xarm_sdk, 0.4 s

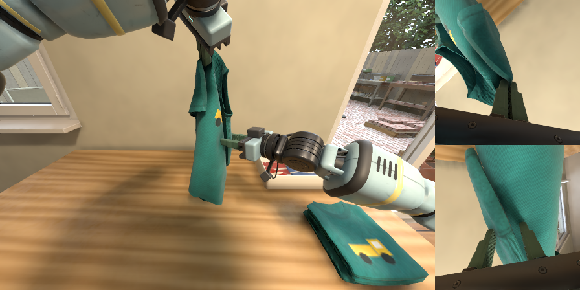R 641 -37 1075, 65 74 -17, -75 66 0, 39. L 640 30 1298, 79 3 -61, 47 60 65, 2. Base. Head 0 28. Camera 225 0 1277, 88 0 -47, 0 -100 0
right.set_servo_cartesian([641.3, -36.7, 1075.3, -178.3, 80.4, -129.7])
right.set_gripper_position(299)
left.set_servo_cartesian([639.8, 30.5, 1298.0, 133.2, 27.1, 115.6])
left.set_gripper_position(19)
base.move(0.0, 0.0, 0.0)
head.move(0.0, 28.1)

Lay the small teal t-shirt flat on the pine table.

right.set_servo_cartesian([644.2, -35.6, 1075.2, -178.3, 80.4, -129.7])
right.set_gripper_position(222)
left.set_servo_cartesian([639.4, 30.4, 1298.2, 133.1, 27.2, 115.7])
left.set_gripper_position(0)
base.move(0.0, -0.1, 0.0)
